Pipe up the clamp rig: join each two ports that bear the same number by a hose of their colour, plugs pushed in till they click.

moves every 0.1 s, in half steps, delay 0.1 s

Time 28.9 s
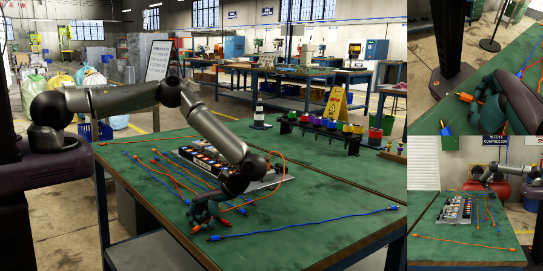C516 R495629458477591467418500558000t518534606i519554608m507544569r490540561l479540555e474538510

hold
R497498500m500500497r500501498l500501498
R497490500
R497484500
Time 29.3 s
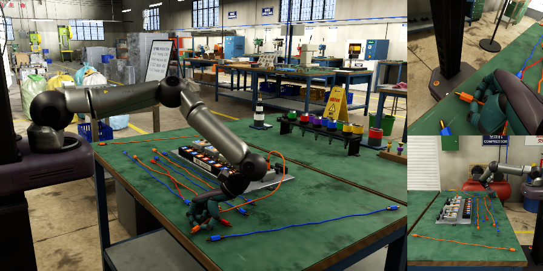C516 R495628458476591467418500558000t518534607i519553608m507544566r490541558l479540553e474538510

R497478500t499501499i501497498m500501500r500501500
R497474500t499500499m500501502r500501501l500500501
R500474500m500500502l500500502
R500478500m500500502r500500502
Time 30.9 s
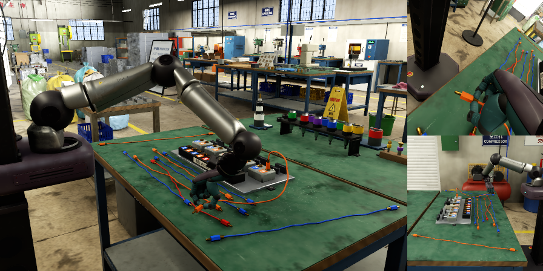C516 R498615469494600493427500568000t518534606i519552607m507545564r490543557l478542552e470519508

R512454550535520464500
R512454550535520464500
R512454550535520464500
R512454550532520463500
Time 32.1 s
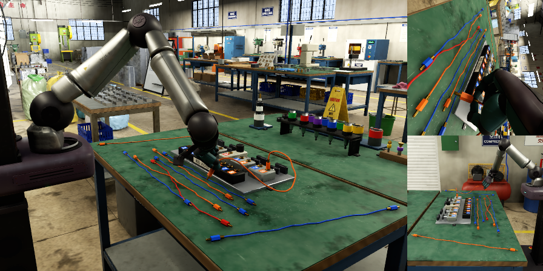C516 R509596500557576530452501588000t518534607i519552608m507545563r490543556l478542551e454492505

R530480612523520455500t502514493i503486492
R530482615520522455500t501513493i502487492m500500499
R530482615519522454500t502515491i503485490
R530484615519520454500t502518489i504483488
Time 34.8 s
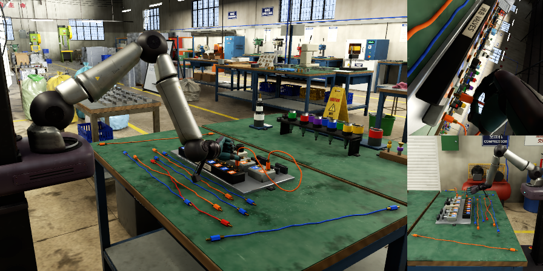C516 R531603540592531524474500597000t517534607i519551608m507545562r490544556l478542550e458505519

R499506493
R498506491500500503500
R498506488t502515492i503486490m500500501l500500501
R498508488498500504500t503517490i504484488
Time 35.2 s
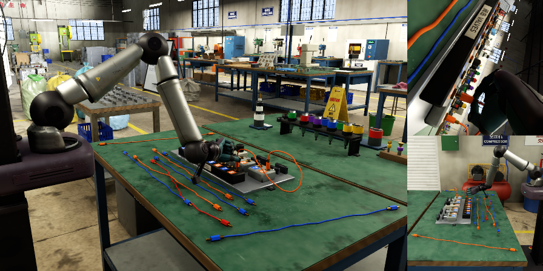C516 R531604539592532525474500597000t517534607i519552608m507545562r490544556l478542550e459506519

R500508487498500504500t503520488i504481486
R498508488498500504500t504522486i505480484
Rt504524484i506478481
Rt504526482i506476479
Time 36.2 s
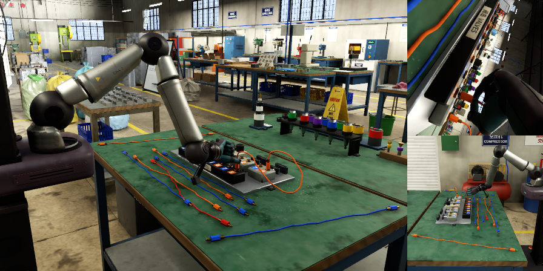C516 R531605538591533525474500597000t518536606i519552608m507545562r490544556l478542551e459506518

R498520491
R497524490
R497528490
R495530491
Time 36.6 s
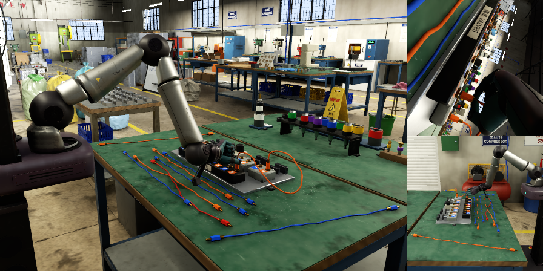C516 R532606538591533525474500597000t518536606i519553608m507545562r490544556l478542551e460508518

R495524491
R497526490
R498528488
R498528491
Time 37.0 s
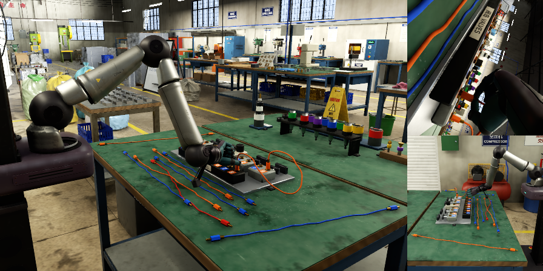C516 R532607538591532525474499596000t517537605i519553608m507545562r490544556l478542551e460508518

R499528493
R498528494
hold
R498528494
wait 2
R496520495t504522485i506475481m500500501r500499501l501499501
R495514497t502511495i503488492m499499505r500498504l500500502
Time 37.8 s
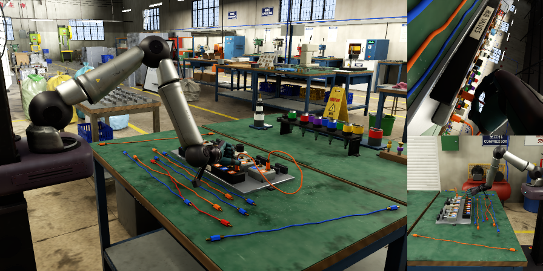C516 R532607538591533525474499596000t517538605i519554607m507545562r490544556l478542551e460508518

R494506499t501498501i500504499m499499506r500497507l501497505
R494500502t500493501i499510500m500499510r500498508l501498504
Rt500492501i498511500l500499503
Rt500492501i499509501m500500505r500499503l500500502
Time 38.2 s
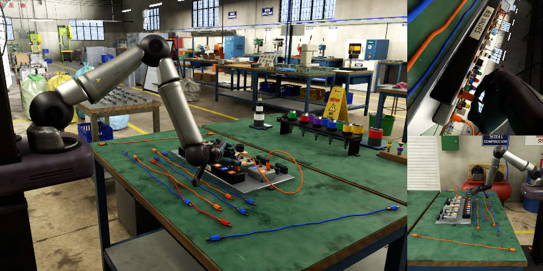C516 R531608538591534524474500597004t517533606i518560607m506543571r490540564l479540556e460508519

Rt500496500i499503500r500500502
Rt501500500i500499500r500500501l500500502
Rt500502500
R499498498
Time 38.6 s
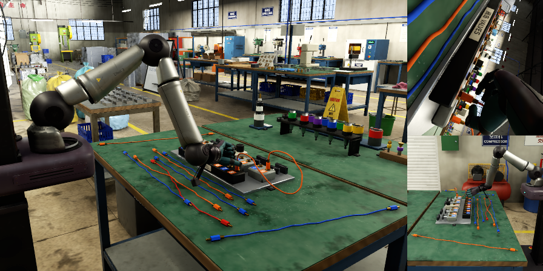C516 R531607538591534524474500597010t518529607i518565608m506544574r490540566l478540558e459507519

R496496498l501500501
R482492494
R463484489
R448472483l500499501e478470502
R438460481501498502500e470458501
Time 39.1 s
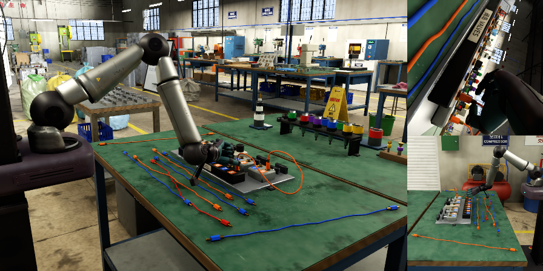C516 R528606537591534524474500597009t517530607i518565608m506544574r490540566l479540559e458505519

R429446476499494506500
R422438471498488510500
R429446470494478518500
R443464469492470525500
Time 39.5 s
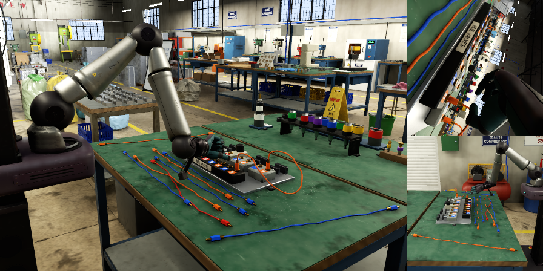C516 R519599535589536527472500596009t517530607i518565608m506544574r490540566l478539560e453498518

R460484470487464529500
R472496472486462530500
R476502473484460531500
R477502472481460531500
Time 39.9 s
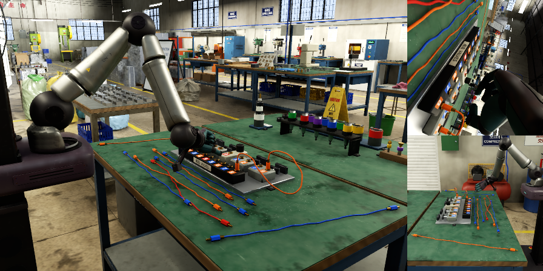C516 R510595531576551540453500589009t517530607i518565608m506544574r490540566l478539560e450491514

R478504474480460529500
R478504474479460528500
R480504475477460526500
R480504475475460526500
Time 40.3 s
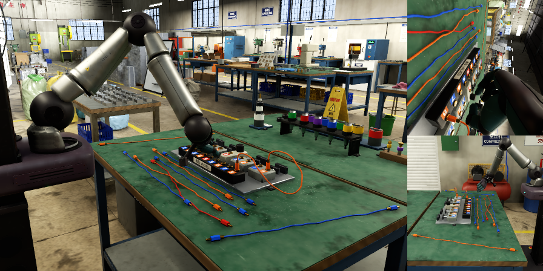C516 R506597527558566549436500577009t517530607i518565608m506544574r490540566l478539560e451492514

R478502477473462524500
R478502477472462523500
R477502475471462521500
R477504475471460518500
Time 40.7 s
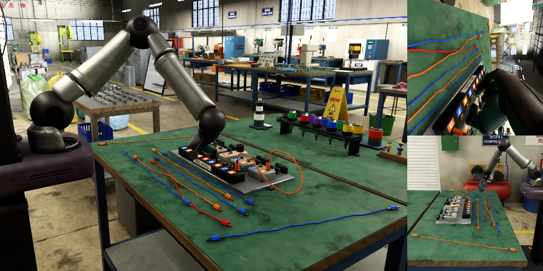C516 R503598524538579549421500561009t517530607i518565608m506544574r490540566l478539560e452495516

R478504477471460518500
R478504477470460517500
R478504477469460515500
R478502477467460514500
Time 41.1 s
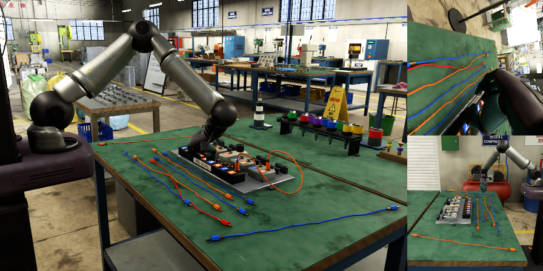C516 R499599520520589542410500543009t517530607i518565608m506544574r490540566l478539560e452498520

R477504478466460512500
R477504478466462509500
R477504478467462507500
R477504478465462505500
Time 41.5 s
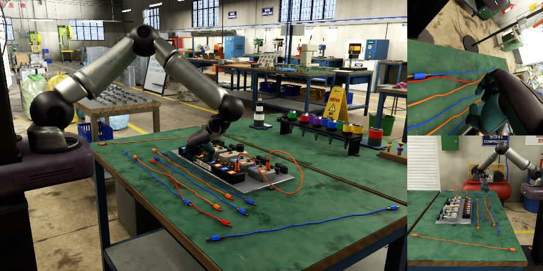C516 R495600516507596528403500523009t517530607i518565608m506544574r490540566l478539560e451501525

R477506478465460505500
R477510478466460502500
R477514475464460501500
R475518476465460498500e466526559
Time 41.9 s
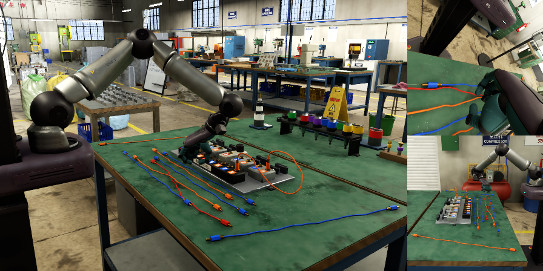C516 R491601513501599513400500505009t517530607i518565608m506544574r490540566l478539560e448503530

R475522476466460497500
R475524476465460495500
R475528476465462492500e452534565
R475528476467462491500e441546574
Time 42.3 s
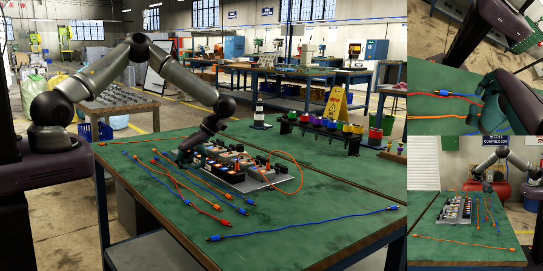C516 R487605508502600493402500481009t517530607i518565608m506544574r490540566l478539560e441507542

R475528476467462488500e431554580
R475530476467460488500e420572586
R477534475467460485500e410590589
R477542475470462486500e411594581
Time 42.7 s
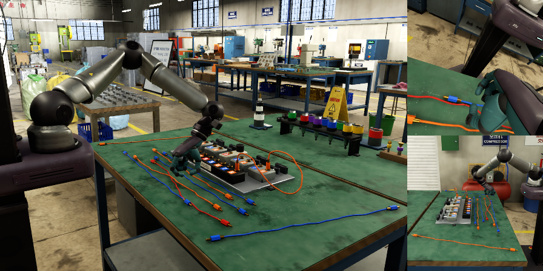C516 R484609504510597477408500461009t517530607i518565608m506544574r490540566l478539560e430517554

R484554480476470486500
R487562485482478491500
R494552489
hold
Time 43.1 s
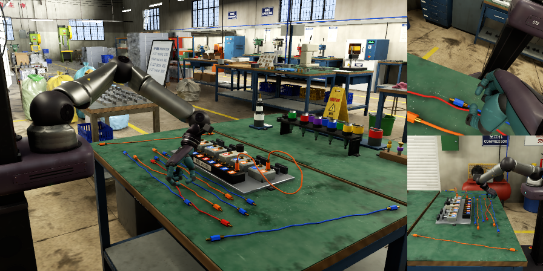C516 R482617501521592467415500447009t517530607i518565608m506544574r490540566l478539560e422529562

R497514497499498498500
hold
hold
hold
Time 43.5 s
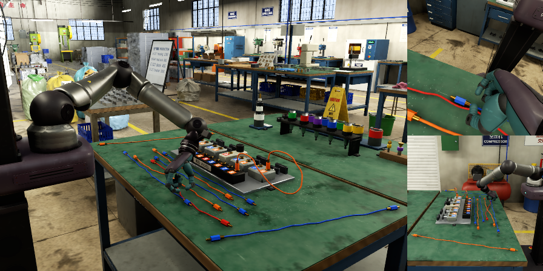C516 R482620500522591466416500445009t517530607i518565608m506544574r490540566l478539560e421530563

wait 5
R507518486
R512538477500502500500
R514550476
R510546481
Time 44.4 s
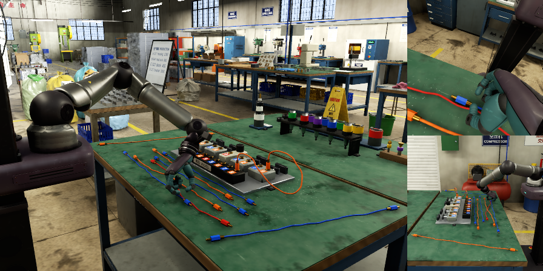C516 R482623499522591466416500446009t517530607i518565608m506544574r490540566l478539560e424533562

R505532491
hold
hold
R499504496
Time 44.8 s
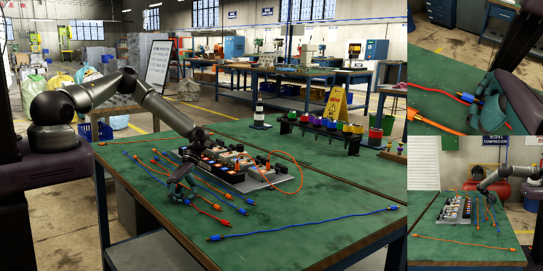C516 R484628498522591466416500446009t518530606i518565608m506544574r490540566l478539560e426536562

hold
Rt499499501
Rt500504501i501495500
hold
R499500496i501495500
Ri500495500
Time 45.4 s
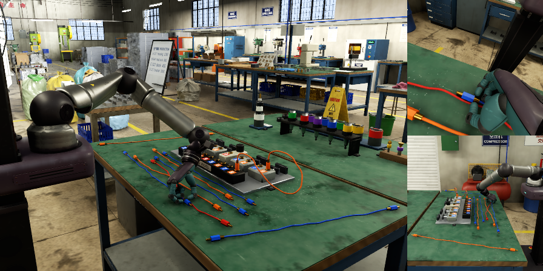C516 R484628497522591466416500446003t519534606i518560608m506544574r490540566l478539560e426536562

Rt499501501i500495500
Rt499502501i500501500
Rt499500500i500498499
Rt500502499i501495498m500500497r500500497l501500498
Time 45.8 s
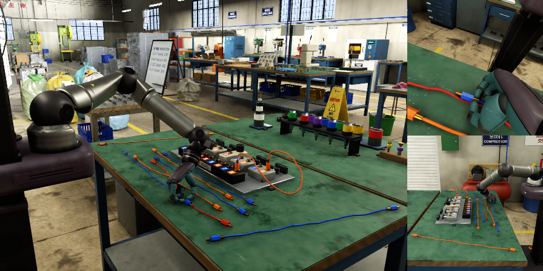C516 R484628497522591466416500446001t518535606i518558608m506544574r490540566l478539560e426536562

Rl501500497
Rt500503499m500500497r500500497
Ri501496498m500500497r500500497l501500497
R497496497m500500497r500500497
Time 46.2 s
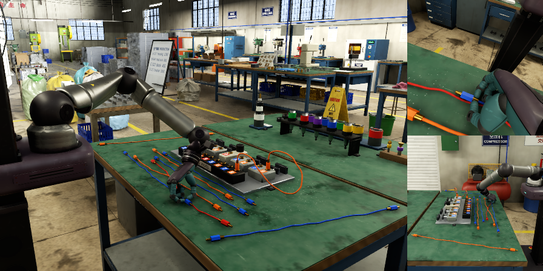C516 R484628497522591466416500446000t518535605i519556608m506544571r490540563l479539557e426536562

R497490497m500500497r500500497l500500498
R497484497m500500497r500500497l500501498
R500478497
R500476497t500504499i500496498m500500497r500501498l500501498
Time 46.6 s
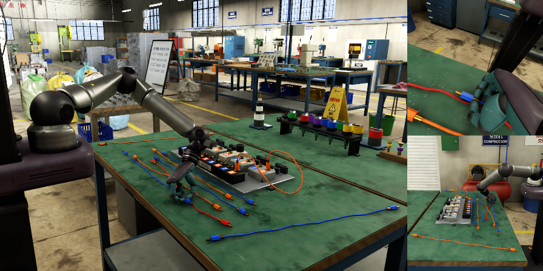C516 R483627497522591466416500446000t518535606i519556608m506544567r490540559l479540554e425535562

R499474498
R499478498
Rm500501500r499501499l500501499
hold
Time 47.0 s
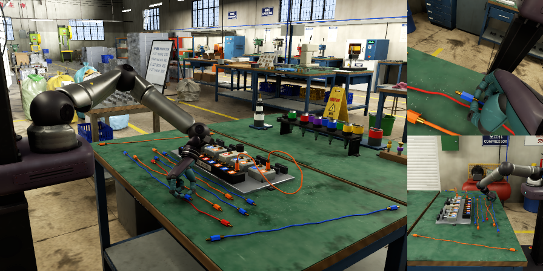C516 R483623497522591466416500446000t518535606i519556608m506544564r490541558l479540552e425533562

hold
hold
R503492503505508503500t500506497i501494497l500500501
R503486510514516507500t502514492i503487492m500500501r500501501
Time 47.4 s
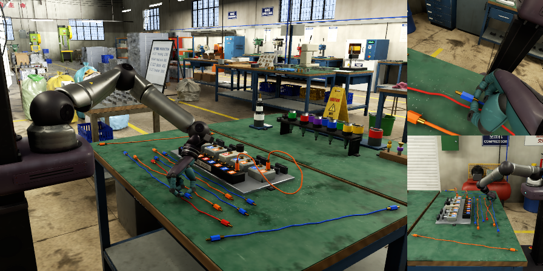C516 R483623497521592466415500447000t518535606i519556608m506545565r490541557l478541552e425532562

R507480518520526509500t502515491i503485491
R508476522526532513500t502516490
R509472526529536513500t501514492m500500499r500500499
R510468528531538513500t501511494i502490494m500500498r500501498l501500499
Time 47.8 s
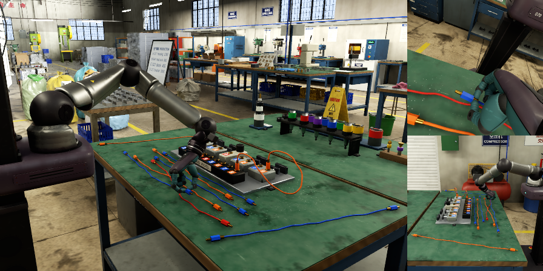C516 R484620501512596474408500460000t518537606i519553607m506545565r490542558l478541553e432527557

R510468528533538512500
R510466528534538511500l500501499
R510466528536538509500t502512494
R510466528536540506500
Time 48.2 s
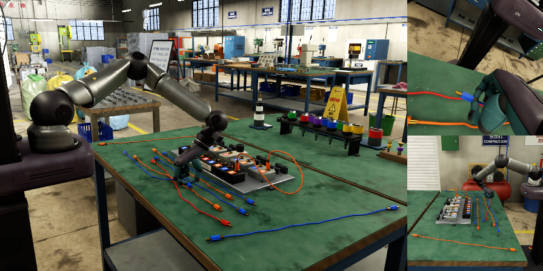C516 R485615506502599490402500480000t517536606i519554607m507544564r490543557l478542552e441520549

R510468528537540504500
R508468529538540502500
R508468529537540501500
R508468529537538498500
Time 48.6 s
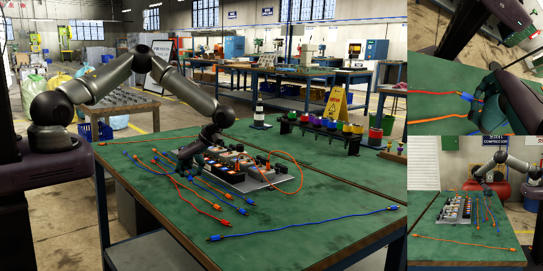C516 R487611511500600507400500499000t517536606i519554607m507544564r490543557l478542551e445515543

R508468529536538496500
R509468526535538495500
R507468528536540494500
R507468528535540492500
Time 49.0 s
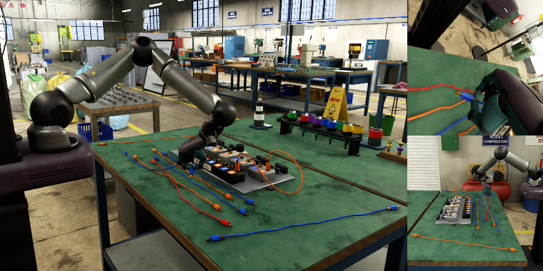C516 R488605517506596527402500522000t517537606i519554607m507544564r490543557l478542551e448507535

R508468529535540489500
R508468529534540488500
R508470532534540485500
R509472536533540483500
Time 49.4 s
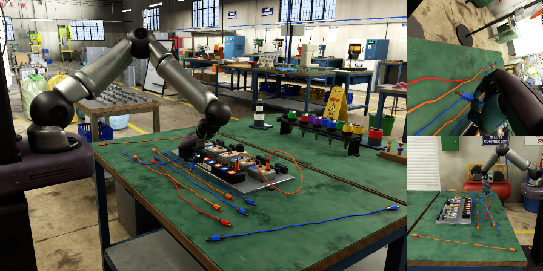C516 R490601523520589541409500542000t517536606i519554607m507544564r490543557l478542551e447500530

R511474542532538482500
R512478550530538480500
R514480555529538479500
R515484563529540479500e473476502
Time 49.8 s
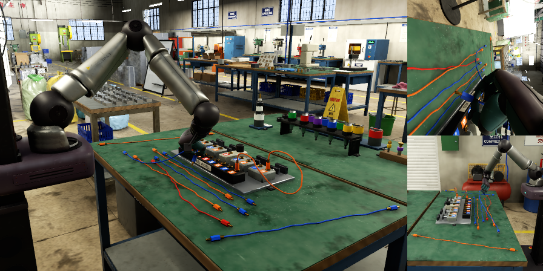C516 R493597531538579549420501560000t517536606i519554607m507544564r490543557l478542551e444495527

R515484565528540477500
R516486567527540476500t502513493i503488493m500501499r500500499l500500499
R516486567524540473500
R516486567523540471500t502514492i503487492
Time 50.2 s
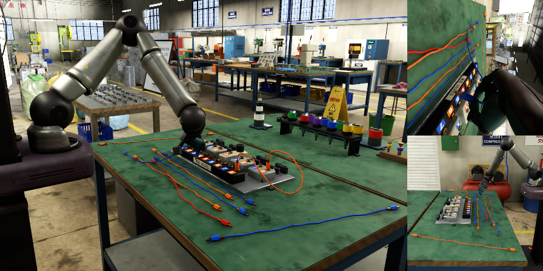C516 R496594540555567550433500574000t517536606i519553607m506545563r490543556l478542551e441492528

R514486568521540472500t502517490i503485490
R516486570520540471500t503519488i504483488
R517486569519540469500t503522486i504481486
R517490569516540469500t504523484i505479484
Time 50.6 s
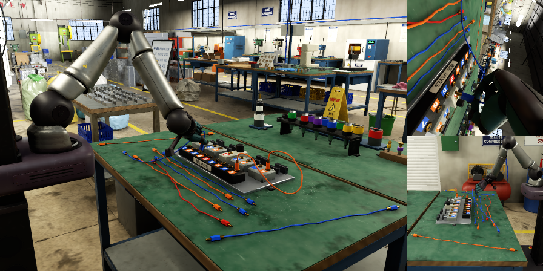C516 R501592552576550541452500588000t517537606i519553607m507545563r490543556l478542551e434489531

R526498569515540467500t504524483i505478483
R534510570513538469500t505524483
R548530559508528475500
R557548541506518485500
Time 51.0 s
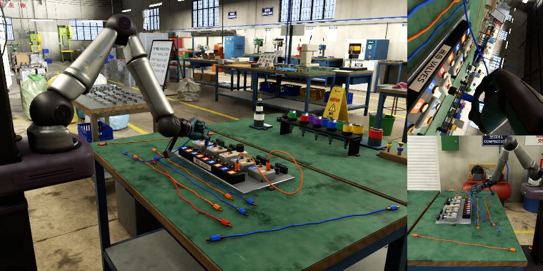C516 R506592563590534528470500596000t517537606i519553608m507545563r490543556l478542551e431494538

R552546525
R539538512
R526524507t504523484i505479484
R518518503t504519488i504482488m500500499
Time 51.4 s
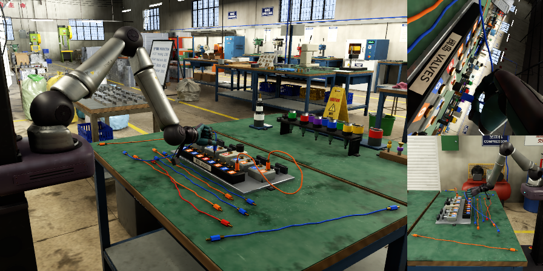C516 R513599566592531525474500597000t517537606i519553608m507545563r490543556l478542551e436502542

R511512501t503515491i503486491m500500498r500501499l500500499
Rt503512493i503488493m500500499
Rl501500500
Rm500500501
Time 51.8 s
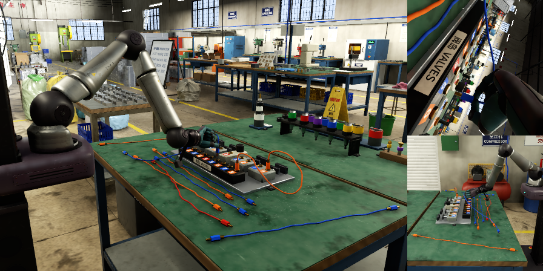C516 R515600566592531525474500597000t517537606i519553608m507545561r490544555l478542550e437503542

R500498497
hold
hold
hold
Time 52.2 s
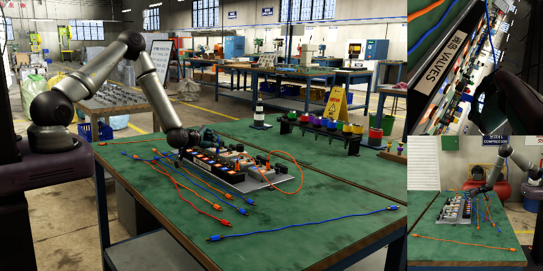C516 R515600566592531525474500597000t517537606i519553608m507545562r490544555l478542550e437504542

hold
hold
R497506497
R497514497
R497518497
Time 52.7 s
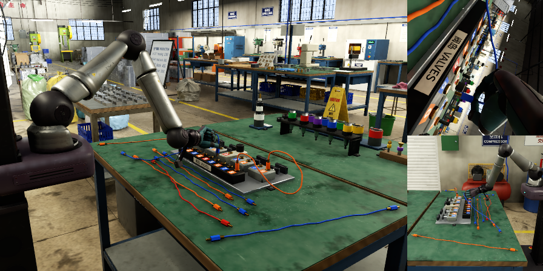C516 R515601566592531525474500597000t517537606i519553608m507545562r490544555l478542550e437504542

R499516496
R499514496499500498500
R499512496
R499508496498500501500e499510508
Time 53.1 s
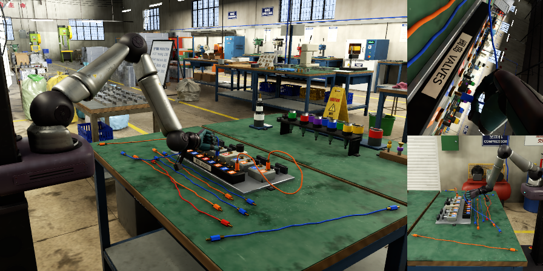C516 R515603566592531525474500597000t517537606i519553608m507545562r490544555l478542550e438506543

R496506493
R497504490498500504500
R495506488
R494506487499500506500t502516491i503486491r500500501
